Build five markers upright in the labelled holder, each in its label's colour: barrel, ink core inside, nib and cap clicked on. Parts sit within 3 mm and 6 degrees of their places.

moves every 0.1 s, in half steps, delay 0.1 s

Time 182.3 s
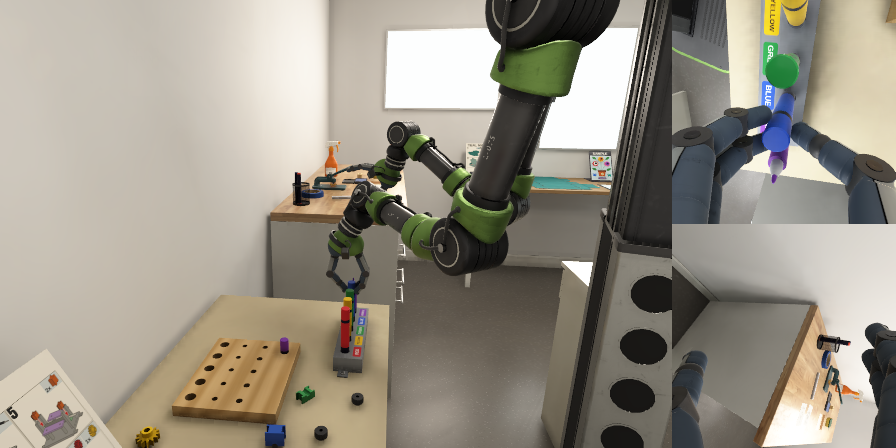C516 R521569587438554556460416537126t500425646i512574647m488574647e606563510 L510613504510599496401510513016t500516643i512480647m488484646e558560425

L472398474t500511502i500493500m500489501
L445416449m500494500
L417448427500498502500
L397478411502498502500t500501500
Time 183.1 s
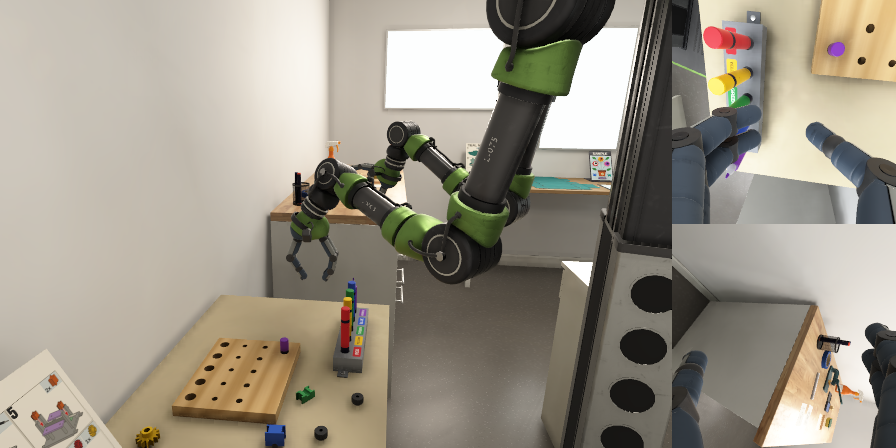C516 R521569587438554556460416537126t500425646i512574647m488574647e606563510 L486600485509600498401509512036t500527645i512473647m488474646e554560420

L419586427502498504500
L439610445
L458620462502500504500
L476610478502500504500
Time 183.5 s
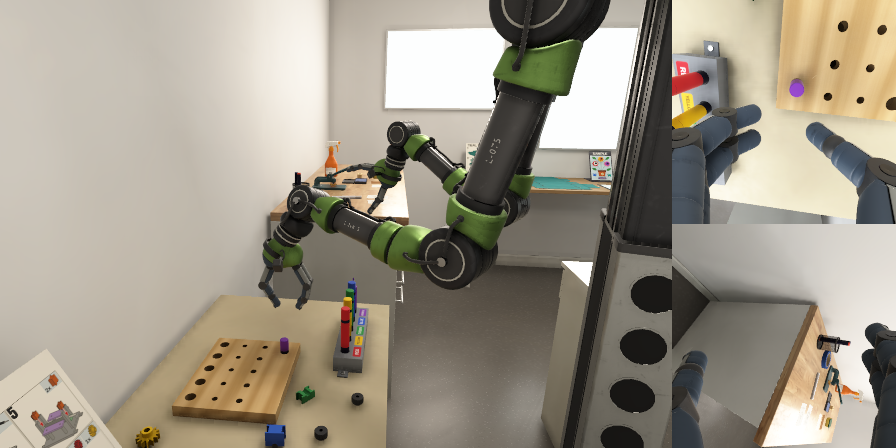C516 R521569587438554556460416537126t500425646i512574647m488574647e606563510 L473614474508600499401508511037t500527645i512473647m488474646e552561416

L490590488
L498556496
L502528498
hold
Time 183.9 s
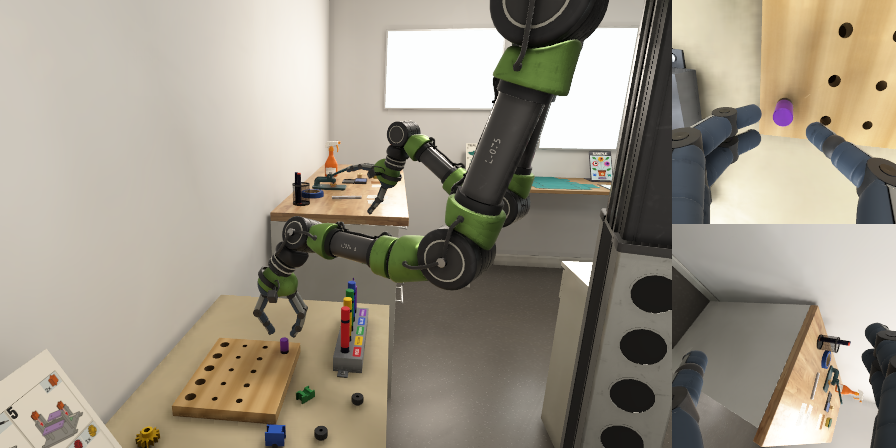C516 R521569587438554556460416537126t500425646i512574647m488574647e606563510 L470628472506600499401506511037t500527645i512473647m488474646e551561416

hold
hold
hold
L500522500t500492500i500509500m500508500
L500542500t500489500i500512500m500511500
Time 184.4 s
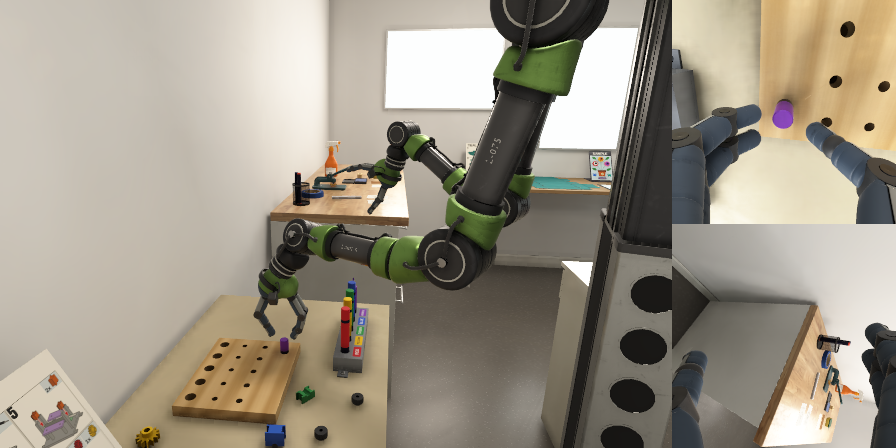C516 R522569587438554556460416537126t500425646i512574647m488574647e606563510 L470628472506600499401506511036t500527645i512473647m488474646e551561416

L500552498t500489500i500512500m500511500
L502546498t500496500i500501499m500504500
L502530498t500493498i500506498m500505499
Lt500497500i500504500m500502500
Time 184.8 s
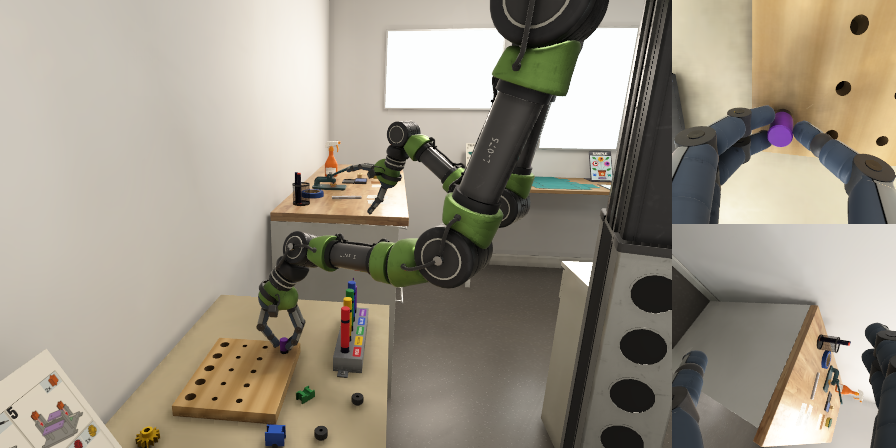C516 R521569587438554556460416537126t500425646i512574647m488574647e606563510 L470637472506600499401506511015t500516645i512483646m488484646e550560417

Lt500497500i500504500m500504500
Lt500497499i500501499m500503499
Lt500487494i500509496m500511496
Lt500478488i500516492m500517492
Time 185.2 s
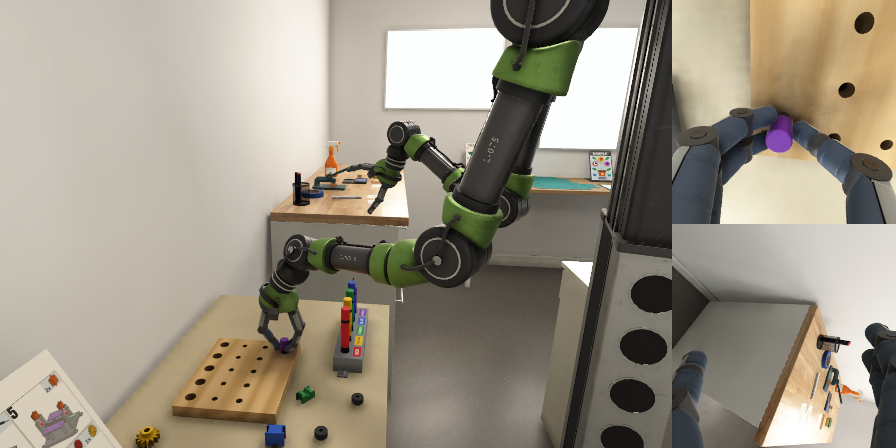C516 R522569587438554556460416537126t500425646i512574647m488574647e606563510 L470637472506600499401506511011t500514645i512486646m488485646e550560417

Lt500477487i500518492m500519491
Lt500478488i500518492m500520491
L502484498
L502460500m500521491
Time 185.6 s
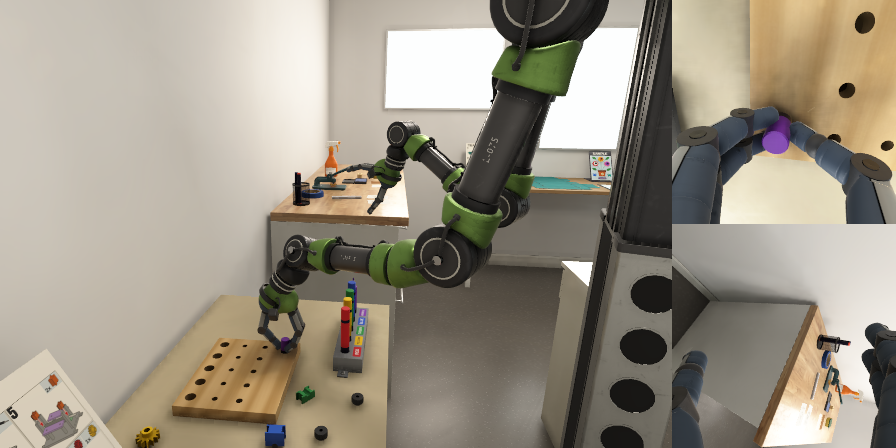C516 R521569587438554556460416537126t500425646i512574647m488574647e606563510 L470637472506600499401506511007t500511643i512487645m488486646e550560417

L506428504
L512396512
L526380524
L542378540
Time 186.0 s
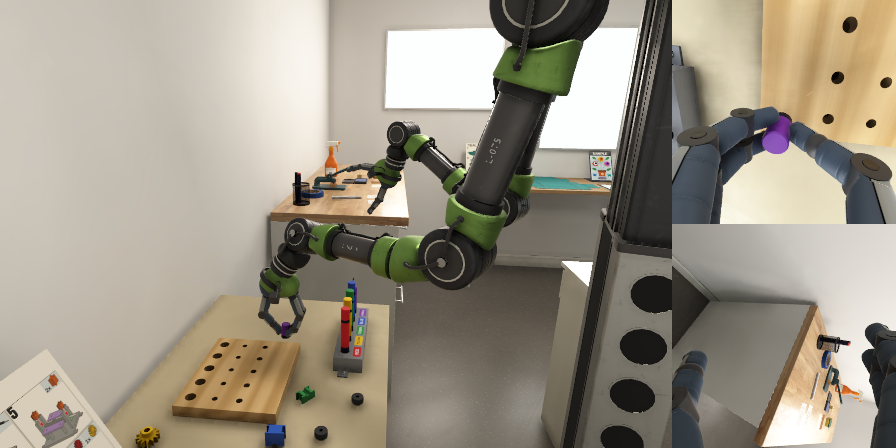C516 R521569587438554556460416537126t500425646i512574647m488574647e606563510 L472623474506600500401506511007t500511643i512487645m488486646e552561416

L559394559
L573414575500500498500
L585440587500502496500
L591462597
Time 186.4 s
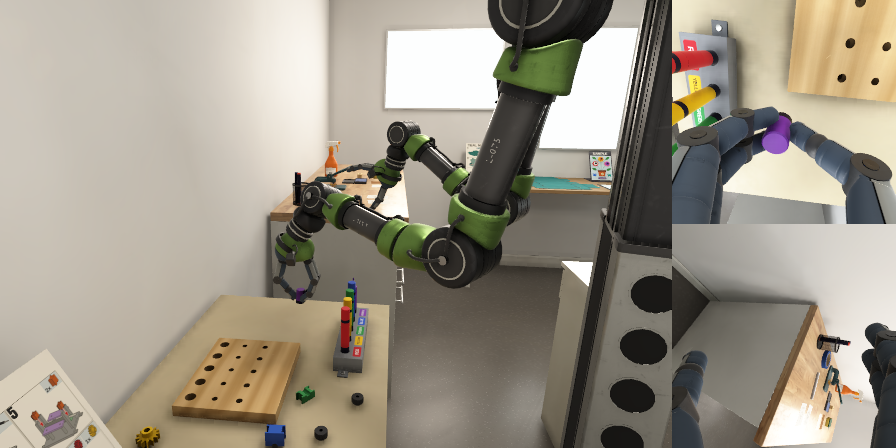C516 R522569587438554556460416537126t500425646i512574647m488574647e606563510 L483608485506600500401506512007t500511643i512487645m488486646e554561419

L597480599
L599492601
L597498601500500498500
L595502599t500480490m500521490
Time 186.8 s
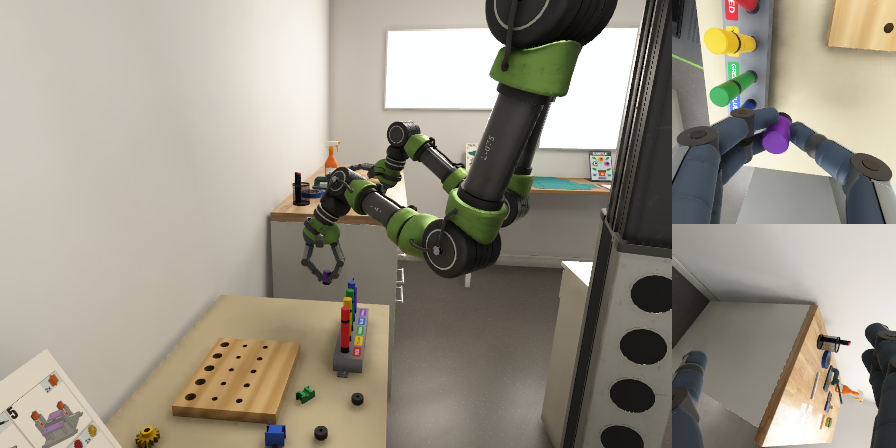C516 R522569587438554556460416537126t500425646i512574647m488574647e606563510 L498606502507600499401507512007t500511643i512487645m488486646e555559426

L585504589500502498500
L571510571
L549510549
L530506524
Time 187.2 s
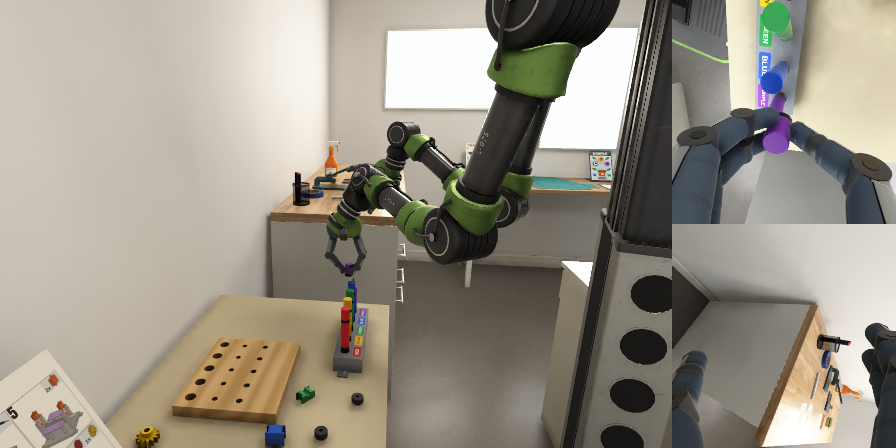C516 R522569588438554556460416537126t500425646i512574647m488574647e606563510 L510607514508600498401508513007t500511643i512487645m488486646e556557432

hold
L504500500
hold
hold
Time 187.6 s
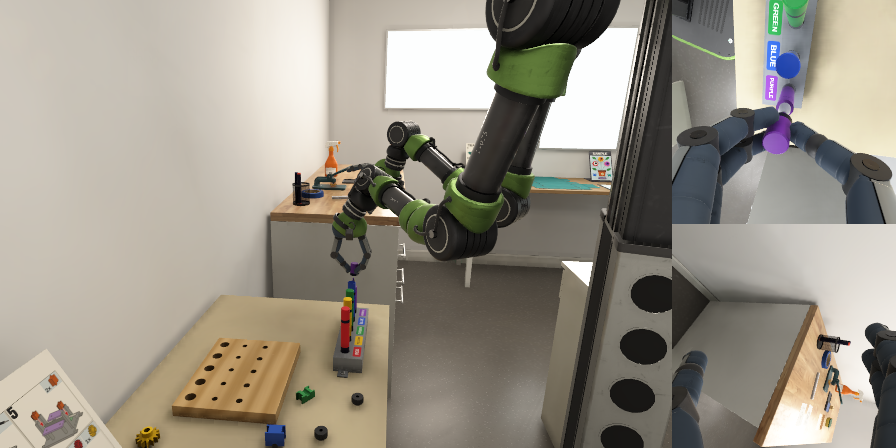C516 R522569587438554556460416537126t500425646i512574647m488574647e606563510 L512607516508600499401508513007t500511643i512487645m488486646e557557434

L498508496502500496500t500476487i500520490m500525487
L498518496504500492500t500473485i500523489m500527486
L498530496t500473484m500528485
L498538496
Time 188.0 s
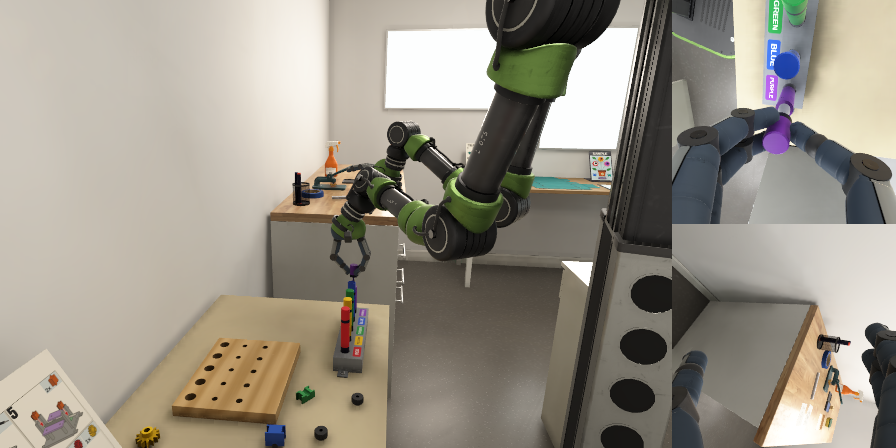C516 R522569588438554556460416537126t500425646i512574647m488574647e606563510 L512609516510599500401510513007t500511643i512488645m488486646e556557434

L500544496
L502548496
L502546498
L502540498
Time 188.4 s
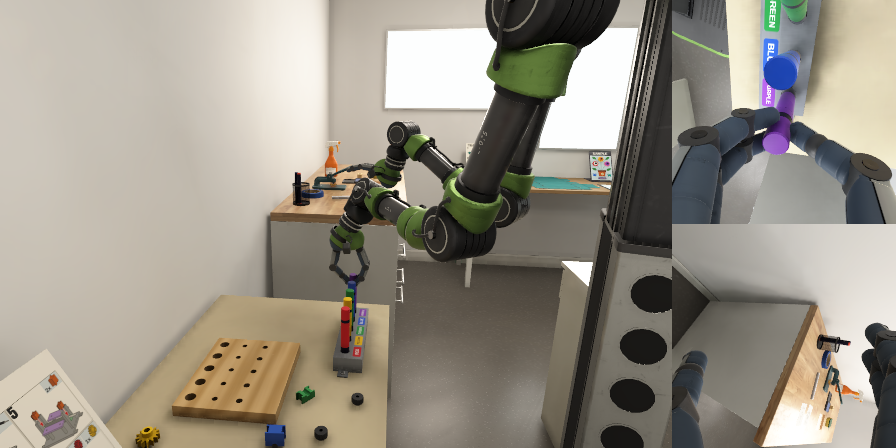C516 R522568587438554556460416537126t500425646i512574647m488574647e606562510 L511616517511599501401511513006t500511642i512488645m488486645e556556434

L502538494t500472483i500523489m500526488
L502532494
L502518494
L504504494
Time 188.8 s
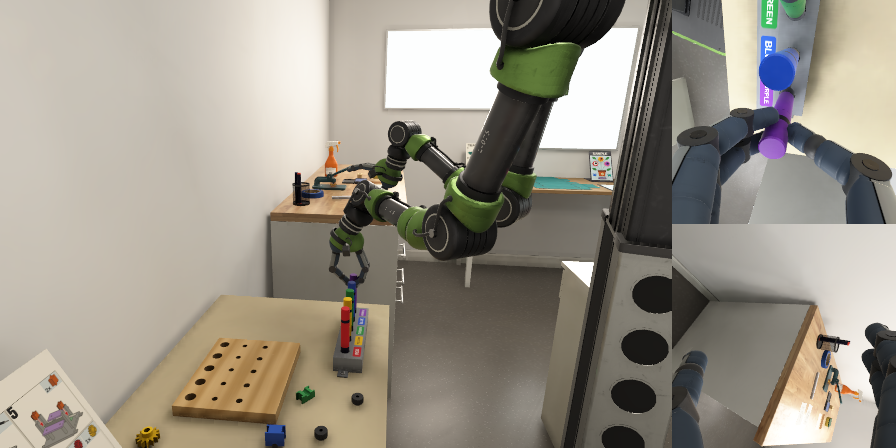C516 R522568587438554556460416537126t500425646i512574647m488574647e606562510 L511617517511599501402511513006t500509641i512487645m488484646e555556434

L504502494
hold
hold
hold
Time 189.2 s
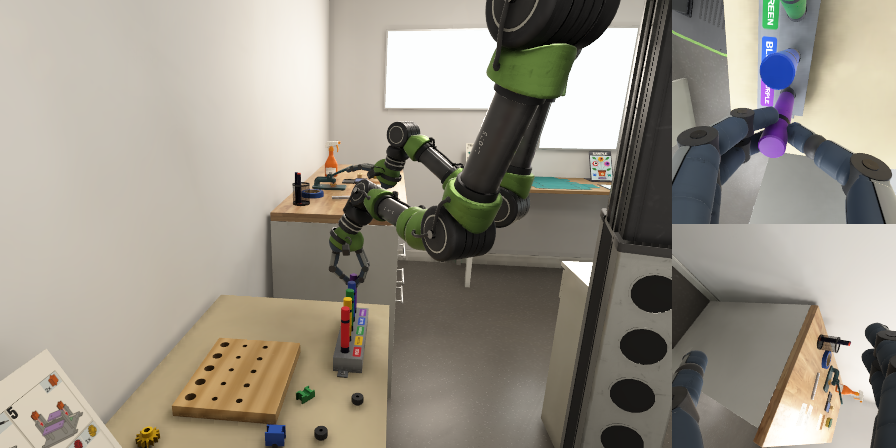C516 R521569588438554556460416537126t500425646i512574647m488574647e606563510 L511617517512599501402512513006t500509641i512487645m488484646e556557434

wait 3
L502502496t500486494i500513495m500515495
L502500496t500501500i500501500m500501500
L502498496t500501500i500499500m500499500
L502494496t500502500i500497500m500497500
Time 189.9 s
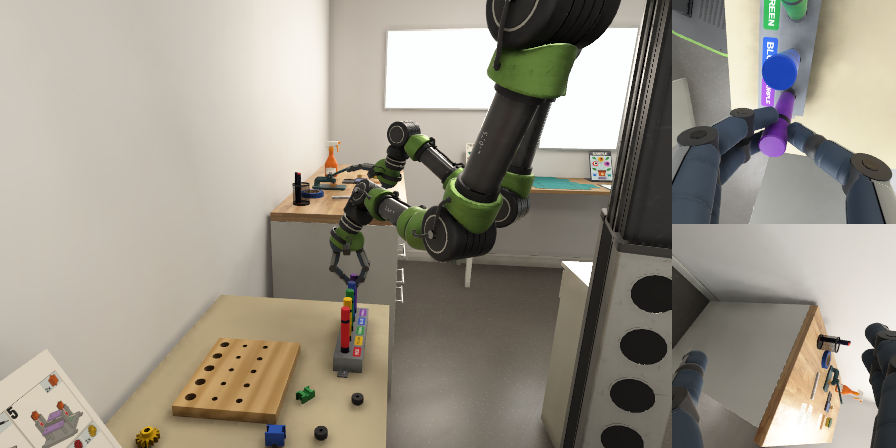C516 R522569587438554556460416537126t500425646i512574647m488574647e606563510 L512616516512599501402511513009t500511642i512486646m488483647e556557434

L502472496t500502500i500496500m500497500
L500442496t500509501i500491500m500493500
L498404490t500517502i500487500m500489499
L496380476t500514503m500492500
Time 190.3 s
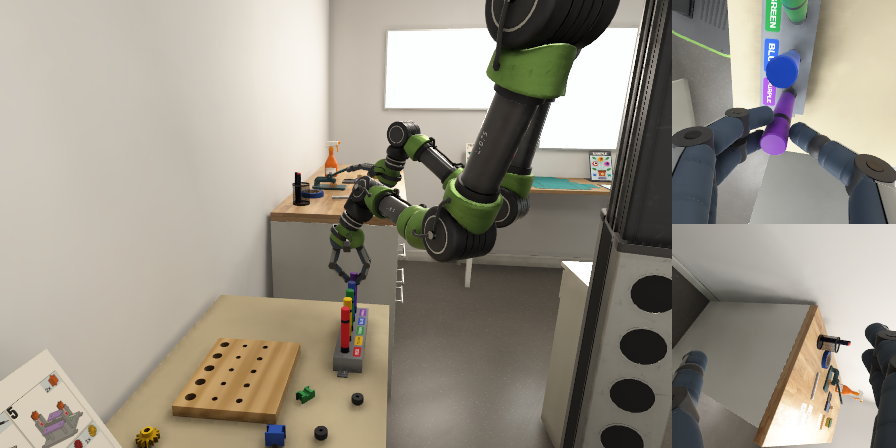C516 R521569588438554556460416537126t500425646i512574647m488574647e606563510 L512613516511599500402511513016t500514642i512482646m488479647e556557434

L491376450i500494500m500496500
L483386422
L475416392t500502501i500500501
L471448372
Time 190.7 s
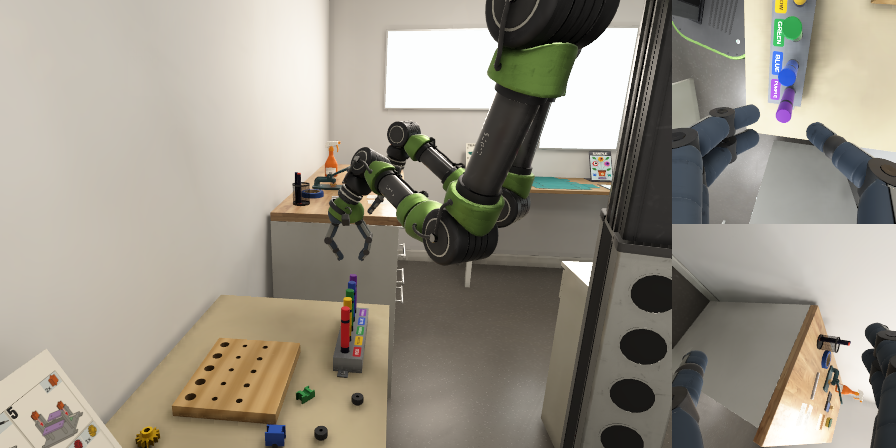C516 R522569588438554556460416537126t500425646i512574647m488574647e606563510 L510594510511599501401511513039t500528645i512472646m488472646e556558431

L470474362
L472490362
L475496382
L481500406
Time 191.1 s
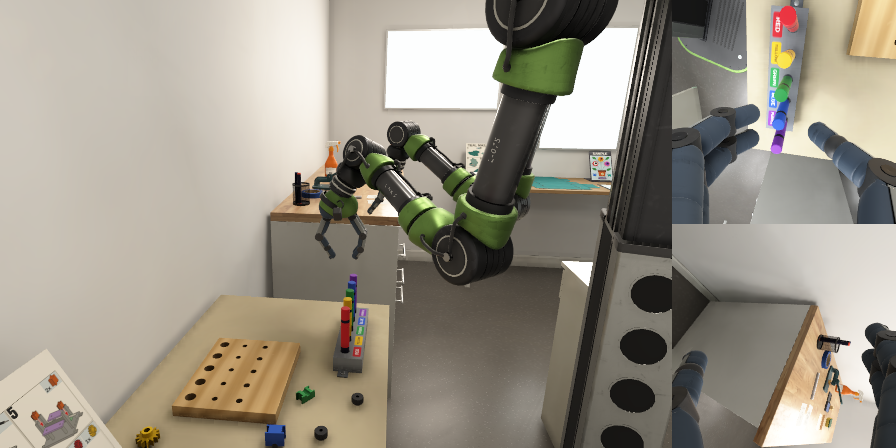C516 R522569587438554556460416537126t500425646i512574647m488574647e606563510 L505587489511599501401511513040t500529646i512472647m488472646e559561418

L489498442
L494500470
hold
hold
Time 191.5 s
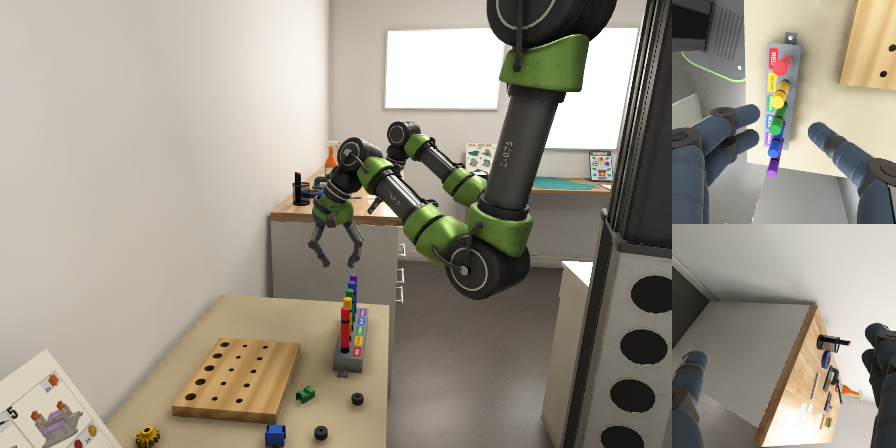C516 R522569587438554556460416537126t500425646i512574647m488574647e606563510 L502587477511599501402511513040t500529646i512472647m488472646e562563411

hold
hold
hold
hold
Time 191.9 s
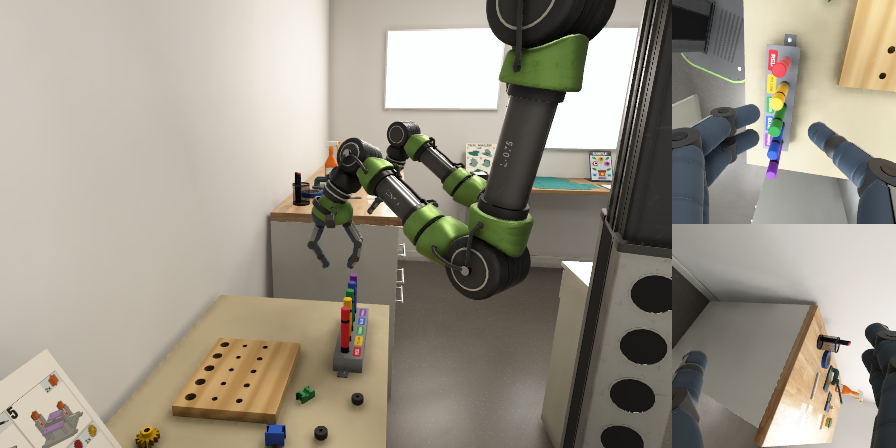C516 R521569587438554556460416537126t500425646i512574647m488574647e606563510 L502587477511599501402511513040t500529646i512472647m488472646e562563411

hold
hold
hold
hold
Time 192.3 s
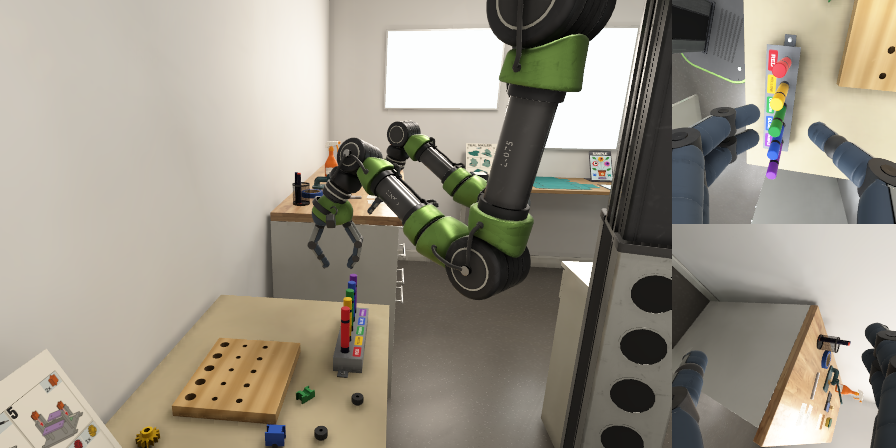C516 R522569587438554556460416537126t500425646i512574647m488574647e606563510 L502587477511599500402511513040t500529646i512472647m488472646e562563411

done
